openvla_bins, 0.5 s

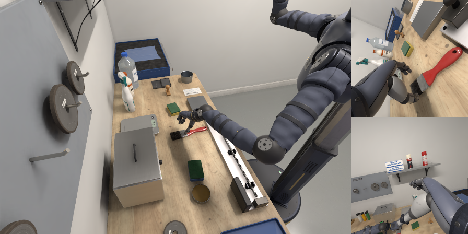R 357 -619 767, -45 88 -15, -89 -46 -4, 96, tips 15 -12 123, 21 106 124, 4 106 125, -13 107 122, -28 104 102. L 46 55 999, -38 74 56, 29 66 -69, 64, tips 15 -7 125, 23 -86 126, 6 -87 125, -10 -40 66, -21 -39 60. Camera 792, -3 -73 -69

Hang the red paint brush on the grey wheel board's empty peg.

128 128 128 128 128 128 255 128 128 128 128 128 128 128 128 128 128 128 128 128 128 128 129 146 143 128 128 128 172 128 128 128 128 128 128 128 128 128 128 128 128 128 128 128
